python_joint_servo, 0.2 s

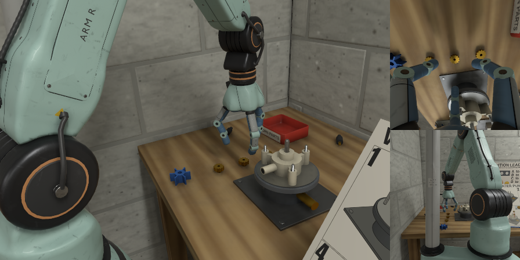R joints -35 17 113 -7 43 69, 348 248 75, 1 0 -100, 87 -49 1, 73, tips 0 -45 146, 39 22 147, -39 22 146. Torso joints 264. Base. Camera 119 -375 421, 16 89 -42, 97 -21 -9
arm.servo_j([-0.606, 0.295, 1.977, -0.128, 0.744, 1.212])
arm.gripper.move(0.073)
arm.move_thumb(0.000, -0.045, 0.146)
arm.move_index(0.039, 0.022, 0.147)
arm.move_middle(-0.039, 0.022, 0.146)
torso.move(0.264)
base.move(0.000, 0.000, 0.000)

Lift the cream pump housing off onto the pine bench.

arm.servo_j([-0.553, 0.200, 1.947, -0.106, 0.872, 0.887])
arm.gripper.move(0.074)
arm.move_index(0.039, 0.023, 0.146)
